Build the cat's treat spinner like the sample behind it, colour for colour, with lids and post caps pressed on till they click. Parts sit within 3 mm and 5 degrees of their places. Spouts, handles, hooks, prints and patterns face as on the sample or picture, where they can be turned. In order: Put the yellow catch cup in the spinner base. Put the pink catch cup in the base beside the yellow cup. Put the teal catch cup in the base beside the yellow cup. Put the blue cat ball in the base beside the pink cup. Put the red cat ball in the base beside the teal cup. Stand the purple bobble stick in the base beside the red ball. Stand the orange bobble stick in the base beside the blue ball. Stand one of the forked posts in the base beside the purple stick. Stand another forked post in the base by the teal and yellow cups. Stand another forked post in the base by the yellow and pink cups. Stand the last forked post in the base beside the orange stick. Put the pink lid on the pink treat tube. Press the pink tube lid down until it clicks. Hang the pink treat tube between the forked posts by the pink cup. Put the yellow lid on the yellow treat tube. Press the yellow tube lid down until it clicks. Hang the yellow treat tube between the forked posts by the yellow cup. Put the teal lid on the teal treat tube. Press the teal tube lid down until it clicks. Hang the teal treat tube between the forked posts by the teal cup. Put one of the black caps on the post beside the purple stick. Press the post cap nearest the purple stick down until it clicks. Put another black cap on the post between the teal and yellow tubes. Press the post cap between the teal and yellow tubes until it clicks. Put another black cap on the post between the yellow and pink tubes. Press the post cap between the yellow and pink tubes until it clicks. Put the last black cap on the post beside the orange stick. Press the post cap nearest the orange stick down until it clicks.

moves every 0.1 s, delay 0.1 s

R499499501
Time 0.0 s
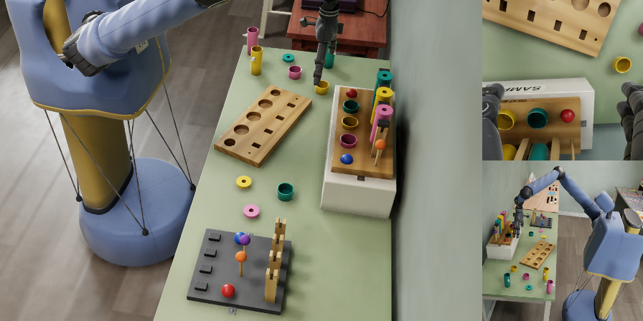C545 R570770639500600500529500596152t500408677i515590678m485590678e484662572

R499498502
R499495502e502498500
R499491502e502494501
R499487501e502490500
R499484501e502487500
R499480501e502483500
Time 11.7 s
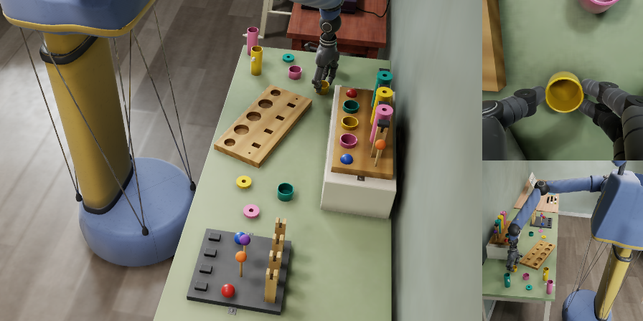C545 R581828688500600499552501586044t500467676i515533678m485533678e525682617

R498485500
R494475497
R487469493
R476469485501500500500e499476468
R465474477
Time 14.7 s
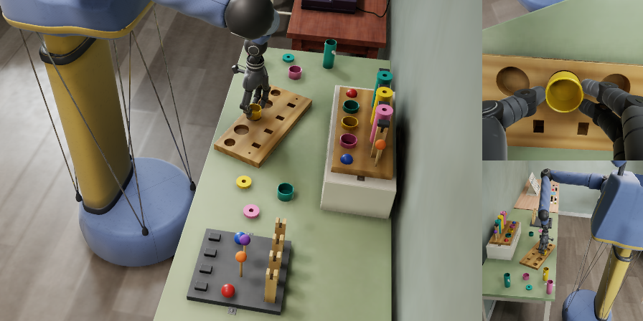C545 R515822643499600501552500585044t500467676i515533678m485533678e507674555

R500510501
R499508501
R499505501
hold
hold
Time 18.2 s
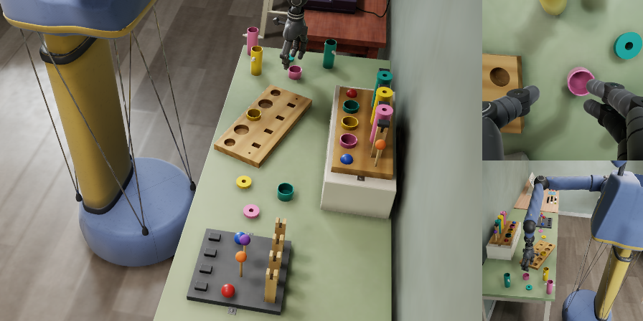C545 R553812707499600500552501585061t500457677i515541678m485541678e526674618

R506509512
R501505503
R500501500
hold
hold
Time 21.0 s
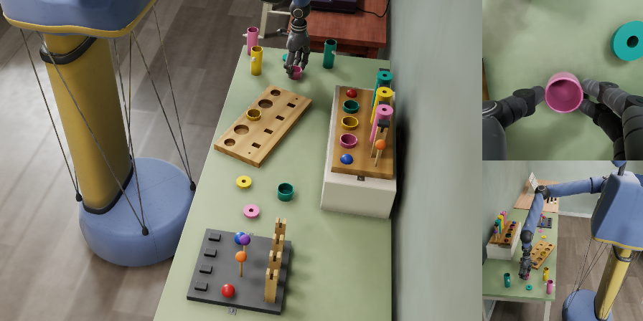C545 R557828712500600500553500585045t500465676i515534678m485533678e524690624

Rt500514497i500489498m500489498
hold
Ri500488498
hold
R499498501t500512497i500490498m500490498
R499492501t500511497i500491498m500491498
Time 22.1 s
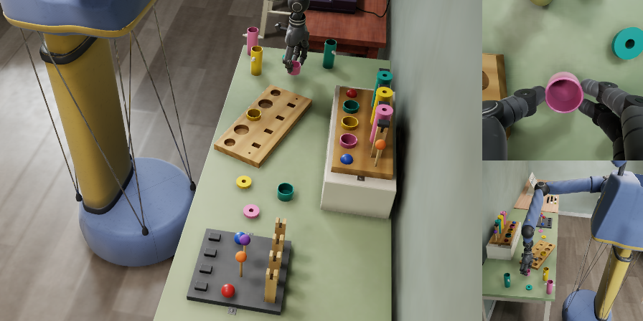C545 R553818706501600500549500587044t500466676i515533678m485533678e525682614

R473484456500487501500t500512497i500491498m500491498e497480454
R472489454500486501500t500513497i500490498m500490498e495483455
R472491454500485501500
R471494454500485501500
R471494454500485501500
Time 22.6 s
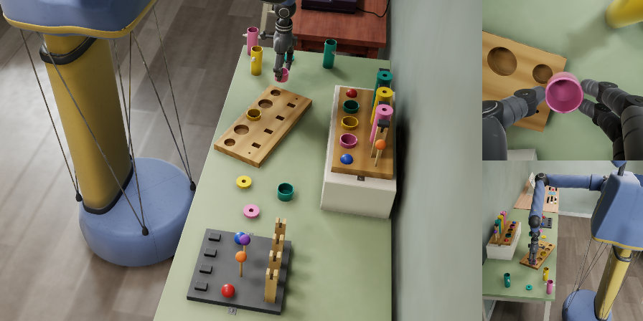C545 R538812682501600501525499597043t500467676i515533678m485533678e522672590

R471495454499486501500e488486457
R471494454499486501500e487485460
R472494455499486501500e485487458
R471495455500486501500e483487457
R471495454500485500500
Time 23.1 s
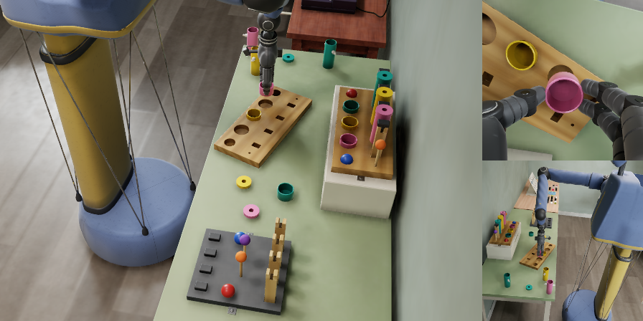C545 R525810660500600501502499600043t500467676i515533678m485533678e516666572

R471495454500485500500t500511497i500491498m500491498
R471497454499486501500e477492458
R472500455499486501500e477492461
R473505457500487501500e474500459
R478510464500490500500
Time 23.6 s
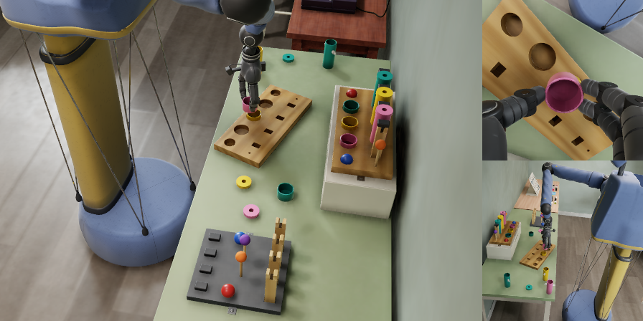C545 R509809634500600501474499596043t500467676i515533678m485533678e502660546

R481517473500494501500e473529463
R490514484e481526475
R494514493499500500500
hold
R499502502
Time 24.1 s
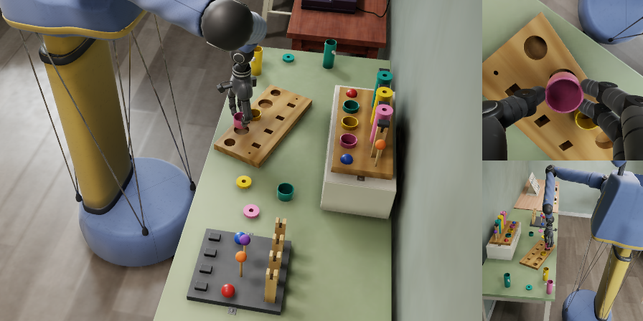C545 R503816625499600501468499595043t500467676i515533678m485533678e495669536

hold
hold
R500504500
R501509500
R501512501e496515495
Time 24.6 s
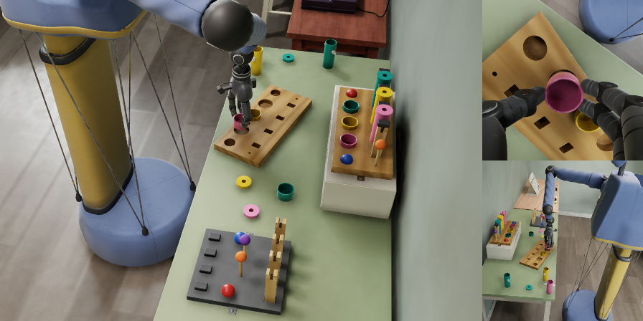C545 R504818625499600501469499595043t500467676i515533678m485533678e495670536

R501512502e493521493
R500511501e492521493
R499511501e492520493
R499510501
R499508501
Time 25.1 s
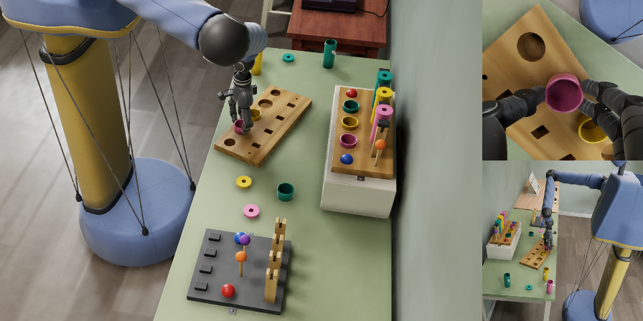C545 R504824625499600501469499595043t500467676i515533678m485533678e493679535

R499504501
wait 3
Rt500509498i500493498m500493498
Rt500503499i500497499m500498499
Rt500499500i500501500m500501500
Rt500498500i500502500m500502500
Rt500497500i500503500m500503500
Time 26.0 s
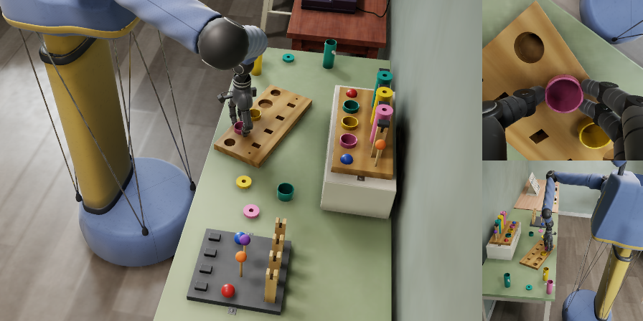C545 R504826625500600501469499595046t500465676i515534678m485534678e492681535

Rt500496500i500504500m500504500
Rt500496500i500504500
hold
Ri500503500
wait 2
R500492502t500496500i500503500m500504500
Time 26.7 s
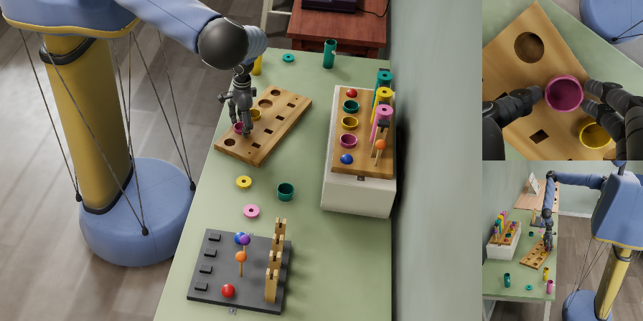C545 R504826625499600501469499595055t500461676i515539678m485538678e492681535

R500485501
R502477495500501500500i500502500
R505473487500504500500
R513475474500509500500e482478478
R520482462500514500500e476480473
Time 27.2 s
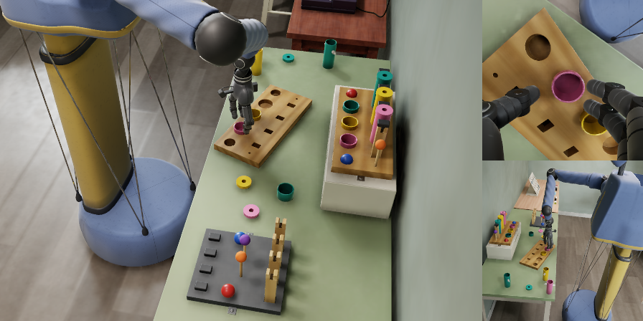C545 R505818623500600501471499596061t500457676i515542678m485541678e490676531

R524488454500517500500
R524492452500519500500
R524494453499519500500
R523495453499518500500e476494480
R524495454499518500500e478495482
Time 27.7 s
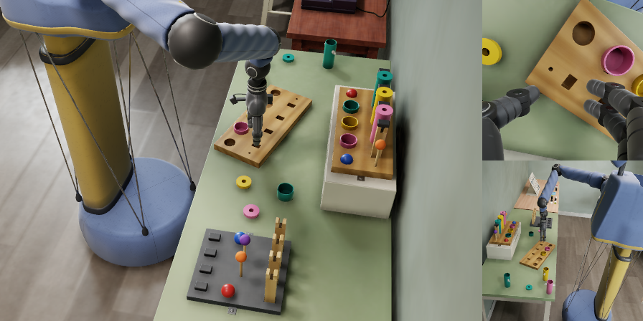C545 R517812600500600501500499600062t500457676i515542678m485541678e476669518

R524496453499518500500e479495483
R523497453499518500500e480500485
R524496453499518499500e482500487
R523499453499518499500e486500490
R523501455499517499500
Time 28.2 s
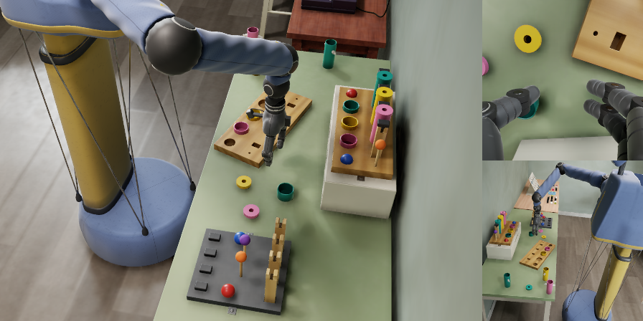C545 R530811572500600500536500593062t500457676i515542678m485541678e465666509

R521502461500514500500
R516506469500510500500
R510509480
R505509490499502499500
R501505497
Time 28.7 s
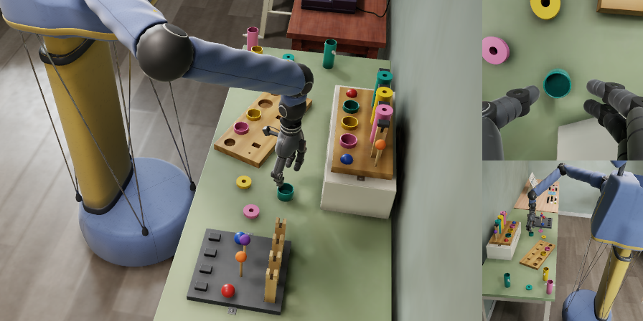C545 R539814555499600501552500585062t500457676i515542678m485541678e462669507

hold
hold
hold
hold
R499503500e504501503
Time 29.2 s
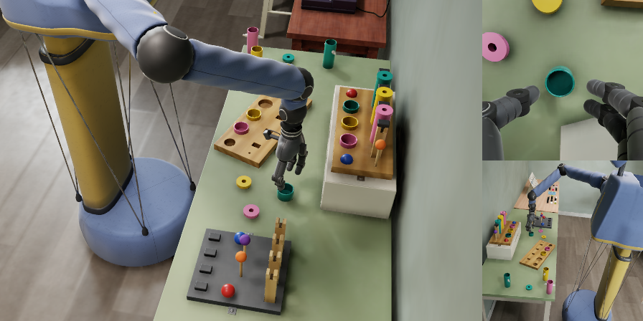C545 R539816554500600500553500585062t500457676i515542678m485541678e462670507

R498508499
R498514498
R497520498
R498518499
R499515500
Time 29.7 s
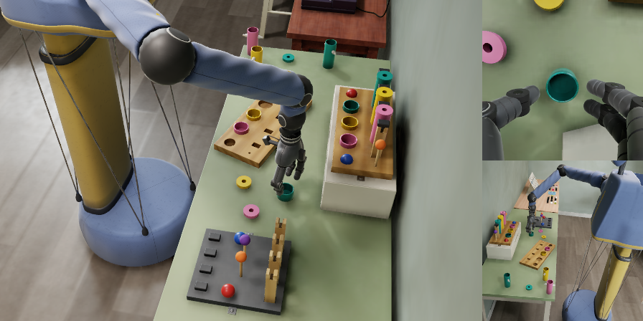C545 R538823553500600500553500585062t500457676i515542678m485541678e463674508

R500511502
R499508502
hold
hold
hold
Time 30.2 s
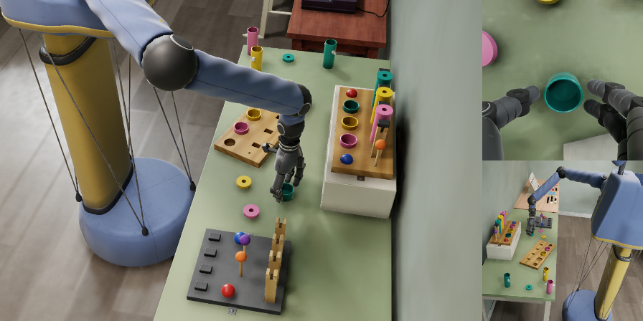C545 R538828553500600500553500585062t500457676i515542678m485541678e464676509

hold
Rt500504500i500496500m500496500
Rt500511500i500489500m500490500
Rt500503500i500497500m500497500
Rt500502500i500498500m500498500
Rt500501500i500499500m500499500
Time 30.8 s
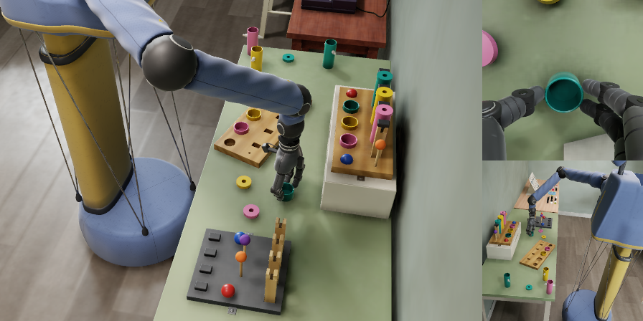C545 R538828553500600500553500585050t500463676i515536678m485536678e464676509

Rt500507499i500494499m500494499
Rt500512497i500490498m500490498
Rt500500501i500499500m500499500
Rt500504500i500497500m500497500
Rt500509498i500493499m500493499
Rt500514496i500490498m500490498
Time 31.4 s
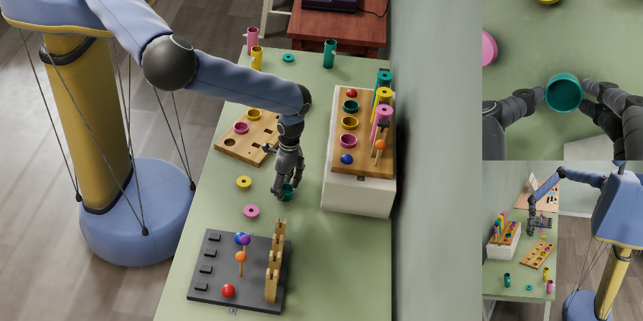C545 R538828553500600500553500585046t500465677i515534678m485534678e464676509

hold
Rt500514496i500489497m500489497
hold
hold
R499492501m500489498
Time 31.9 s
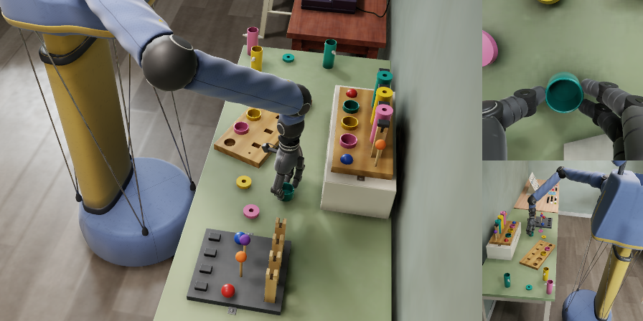C545 R538828553500600500553500585043t500467676i515533678m485533678e464676509

R499484503
R498475513500499500500e502487500
R496471526500498500500e505485502
R495473540500496500500e513488508
R494479550500493501500
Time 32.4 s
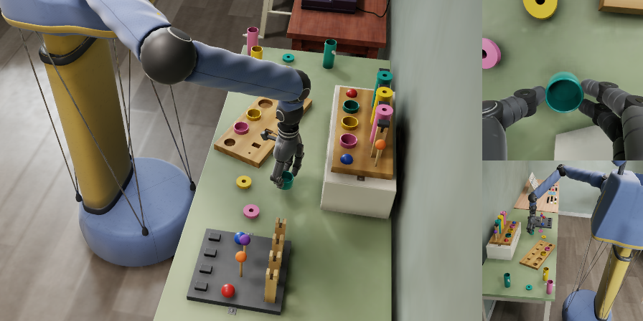C545 R537818560501600500551500586043t500467676i515533678m485533678e464671508

R493485556500492501500
R493489557500491500500
R492492558500491500500e526502521
R492493558500492500500e529499524
R492493558500492500500
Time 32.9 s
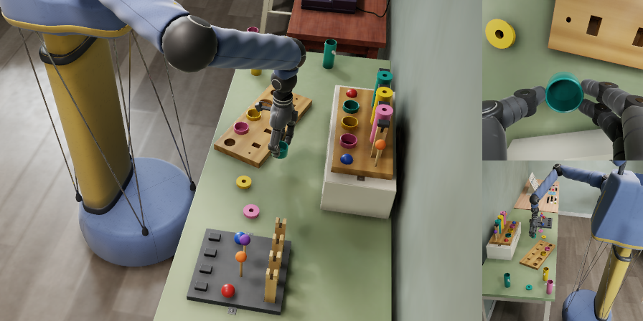C545 R534812588500600500538500593043t500467676i515533678m485533678e475669516

R492494558500491500500
R493494558500491500500
R493495559501492501500e531503534
R493494559501492501500
R492494558500491500500
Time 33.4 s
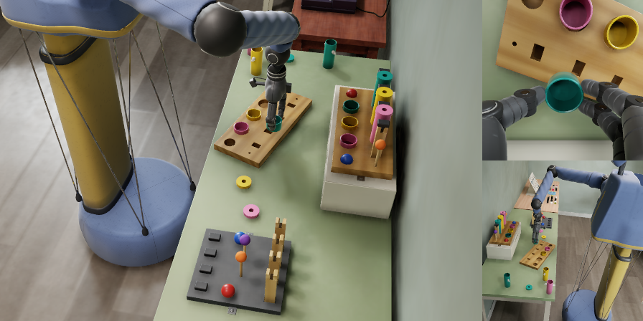C545 R531810618500600500523500597043t500467676i515533678m485533678e491670532

R491495558500491500500
R492496558500492500500e528505541
R493500558500492500500e527506542
R493504557501492500500e525508544
R493510550501494500500e520514540
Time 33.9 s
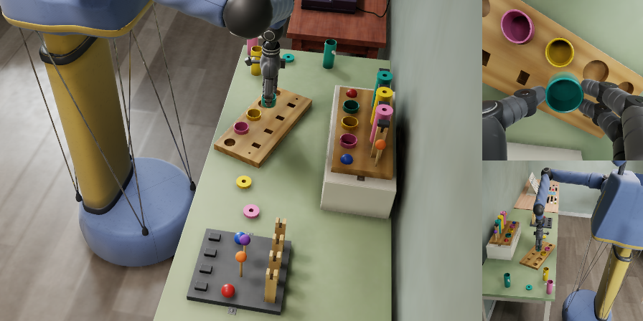C545 R527809651500600500507500600043t500467676i515533678m485533678e509673558

R495514538500496500500e514517531
R497516523
R498514511
R499508503
hold
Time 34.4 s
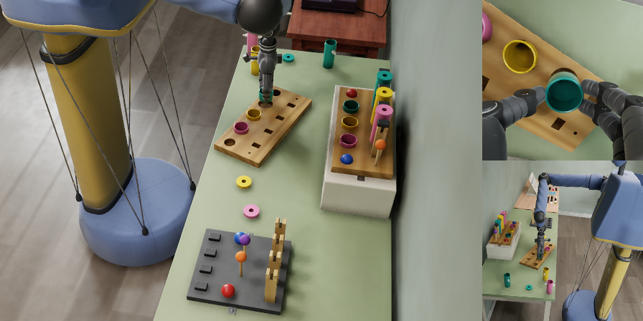C545 R526816662500600500503500600043t500467676i515533678m485533678e513679568

hold
R499499502
hold
hold
R500504500
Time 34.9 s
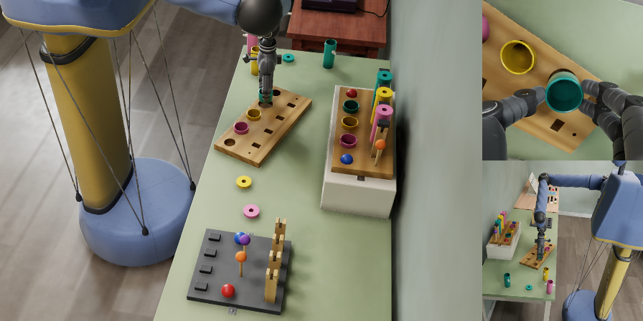C545 R526817662500600500503500600043t500467676i515533678m485533678e513680568

R500509500
R499512500
R500512501
R500511501
R499510501
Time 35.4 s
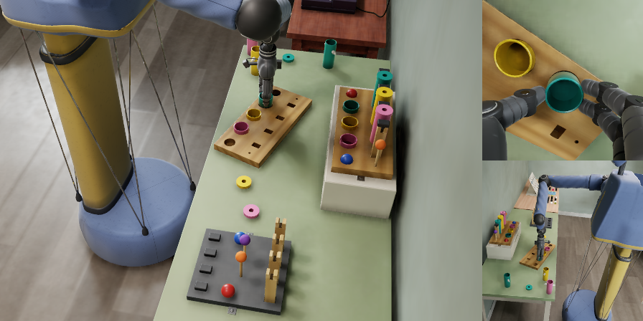C545 R526822661500600500503500600043t500467676i515533678m485533678e513683568

R499509502
R499508502
R500504501500500499500
R500501501
hold
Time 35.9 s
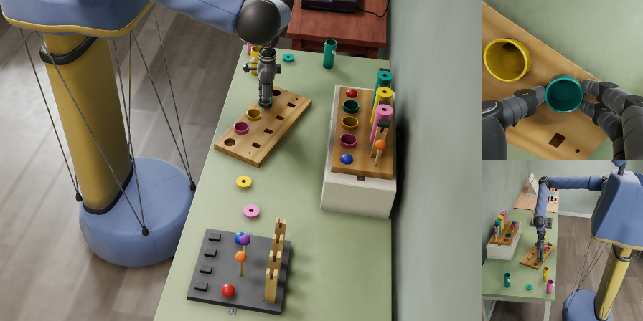C545 R526826662501600500503500600043t500467676i515533678m485533678e512687569

R499499501
Rt500510498i500492499m500492498
Rt500503499i500497499m500497499
Rt500499500i500501500m500501500
Rt500498500i500502500m500502500
Rt500497500i500503500m500503500
Rt500497500i500504500m500504500
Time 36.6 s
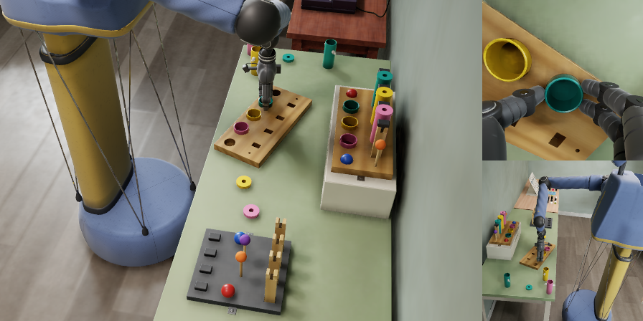C545 R526826662501600500503500600047t500465676i515535678m485534678e512687569

hold
Rm500502500
hold
R499495501
R499490501e501492499
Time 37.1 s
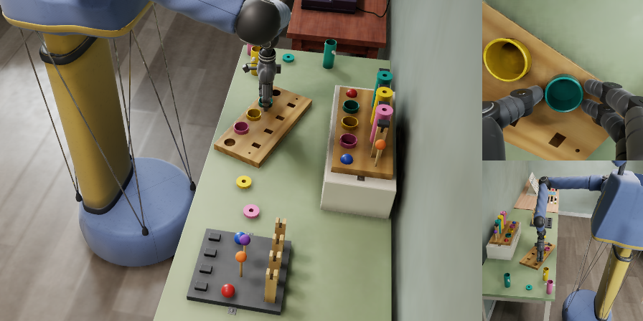C545 R526826662501600500503500600053t500462676i515538678m485538678e512687569

R500485501t500499500i500499500e502487500
R500482501i500499500e501488498
R499484501i500500501m500501500e500491497
R499488501t500499500i500501500
hold
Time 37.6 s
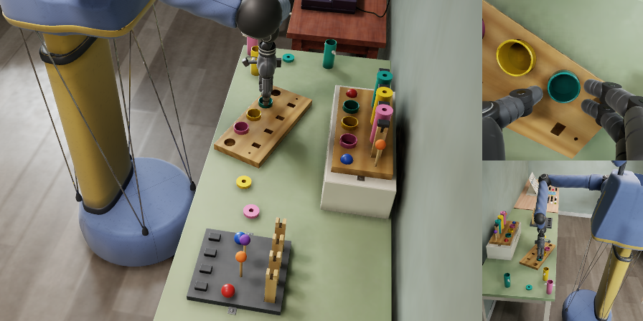C545 R526819662501600500503500600054t500461676i515538678m485538678e513682568

hold
hold
hold
R499493498t500504500i500496500m500496500
R498488492i500495500
R496486480500498500500t500500501i500500501m500499500
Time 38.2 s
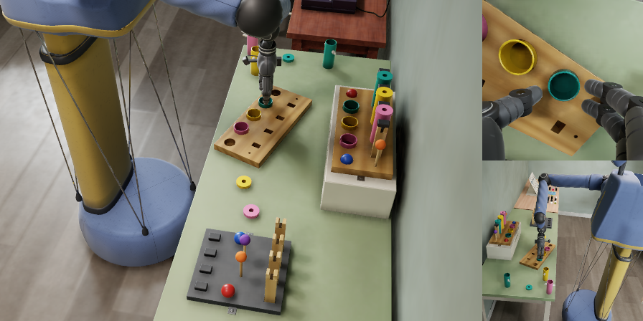C545 R526817661501600500503500600052t500462676i515537678m485537678e512679566

R494488468500495500500t500503500i500498500m500497500
R494489456500490500500t500501500i500498500m500498500e481483462
R493491449499487500500t500504499i500497499e477482457
R492494447499485501500t500501500i500499500m500499500e474485456
R492496447500485501500i500499500e471486456
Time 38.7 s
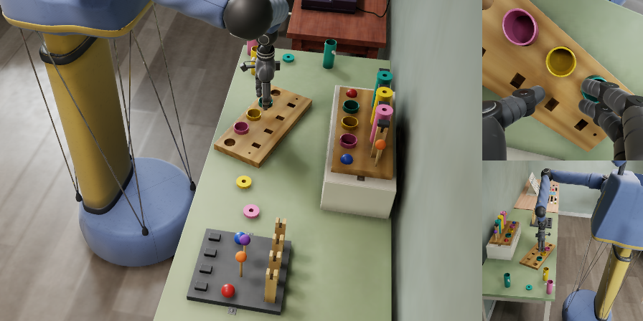C545 R523812640501600500488500599046t500465676i515534678m485534678e502671547

R492497447500485500500t500499500e469486457
R492497446499485500500t500499500e468488459
R491498446499485500500e466489460
R491498446499485500500e466487462
R493497446500485500500e462490462
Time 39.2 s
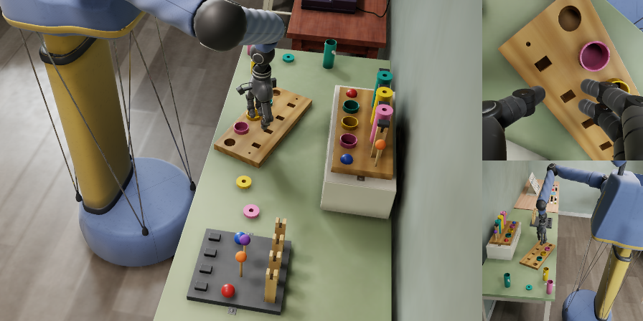C545 R519811615500600501464500593046t500465676i515534678m485534678e489666529

R492498447500485500500
R492497446499485500500e452507459
R492496445499485500500e453504463
R491498445499485500500
R492498447499485500500e452508469
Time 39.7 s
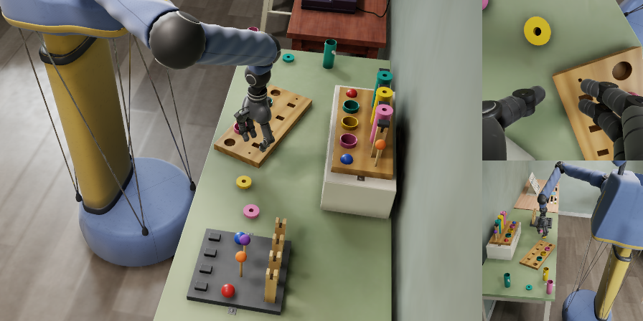C545 R515810586500600501440499580046t500465676i515534678m485534678e467664510

R493497448499485500500e453508472
R491498446499485500500
R493497447499484499500
R492497446499484500500
R492497446499485500500
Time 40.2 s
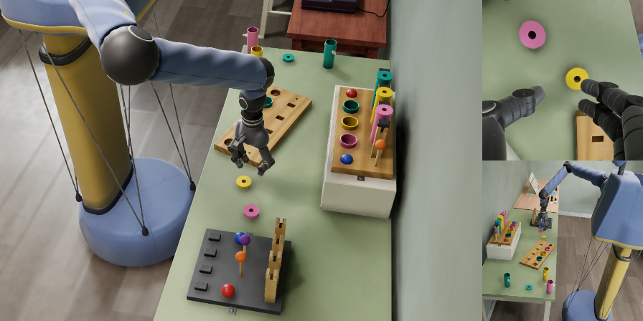C545 R511810554500600501418500558046t500465676i515534678m485534678e440663495

R491497446499485500500
R491498446499485500500
R492498447499485500500
R492500447500485500500
R493502448499486500500
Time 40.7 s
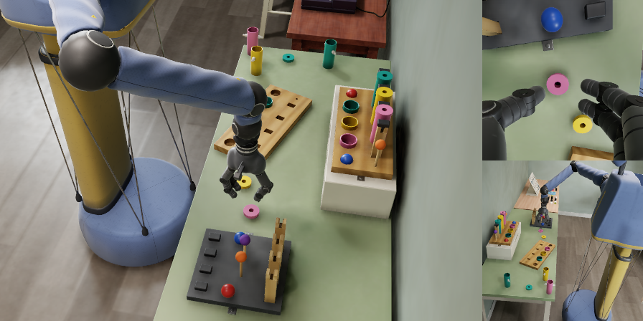C545 R507809528500600500407500536046t500465676i515534678m485534678e426662490

R493505453499490500500
R494507463499493499500
R496509477e486519498
R498508488
R498506496
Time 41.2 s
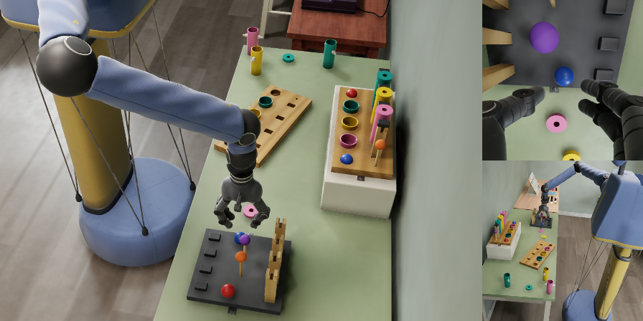C545 R503814506500600501402500520046t500465676i515534678m485534678e415667487

hold
hold
hold
hold
hold
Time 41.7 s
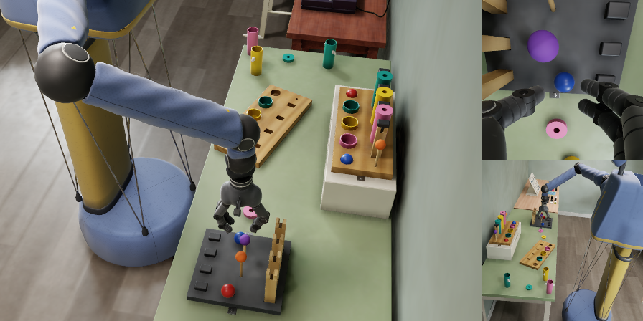C545 R503815505501600500402501520046t500465676i515534678m485534678e415667487

R499498502
hold
R500498502
hold
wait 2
R499505500
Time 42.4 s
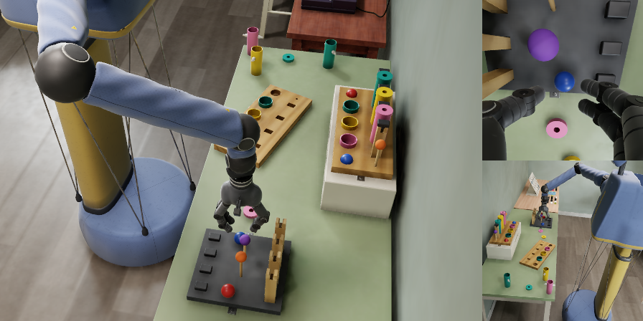C545 R503815505501600500402501520046t500465676i515534678m485534678e415667487

R499512500
R498520500
R498523500
R499519500500500500500
R499512501
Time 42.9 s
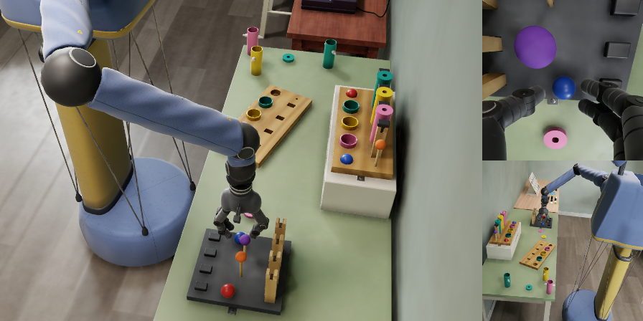C545 R503824505500600500402500520046t500465676i515534678m485534678e419672488

R499504501
hold
hold
hold
Rt500504500i500496500m500496500
